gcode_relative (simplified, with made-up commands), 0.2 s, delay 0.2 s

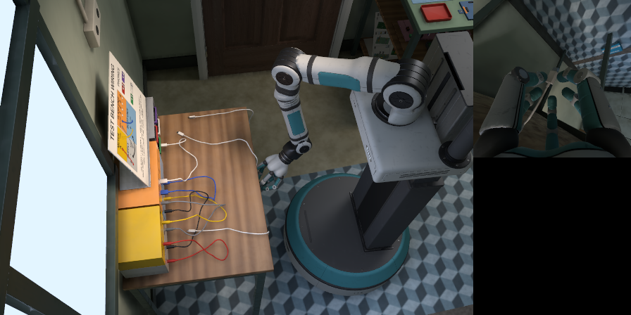R 445 -68 648, 64 25 -73, -9 96 25, 38, tips 0 -27 147, 26 -8 147, 16 22 146, -16 22 147, -25 -8 147. Base. Camera 626 781 2360, -5 -49 -87, -99 11 0

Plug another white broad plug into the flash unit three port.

G91 G1 X1.8 Y-0.3 Z-2.1 A-1.3 B1.8 C7.1 S22.0
M100 (thumb) 0.0 2.6 -1.5
M100 (index) -4.1 1.1 -2.0
M100 (middle) -2.5 -3.5 -2.0
M100 (ring) 2.5 -3.6 -2.0
M100 (little) 4.1 1.0 -2.0
